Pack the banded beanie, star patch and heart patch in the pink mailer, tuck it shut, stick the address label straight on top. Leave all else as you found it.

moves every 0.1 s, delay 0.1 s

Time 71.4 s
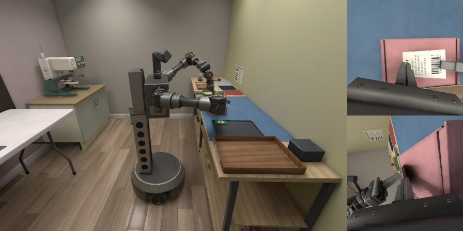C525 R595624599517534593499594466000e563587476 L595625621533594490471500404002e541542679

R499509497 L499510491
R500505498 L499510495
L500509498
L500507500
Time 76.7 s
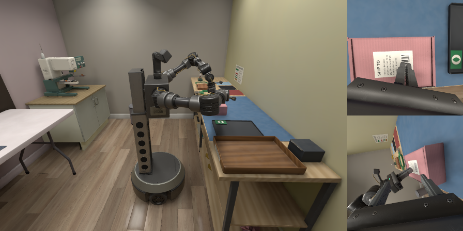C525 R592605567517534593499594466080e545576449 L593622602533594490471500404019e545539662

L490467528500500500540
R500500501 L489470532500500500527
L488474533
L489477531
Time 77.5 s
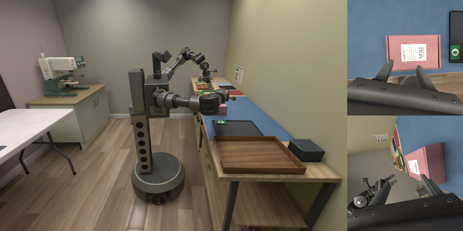C525 R592605567517534593499594466080e545576449 L585604621533594490471500404060e531531681

hold
hold
hold
hold
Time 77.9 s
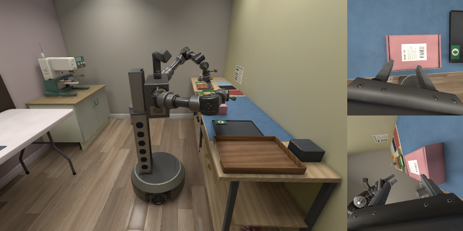C525 R592605567517534593499594466080e545576449 L585604621533594490471500404060e531530681

hold
hold
hold
hold
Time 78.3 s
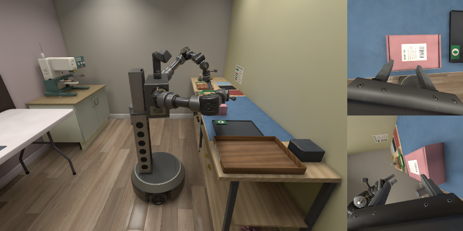C525 R592605567517534593499594466080e545576449 L585604621533594490471500404060e531530681

done
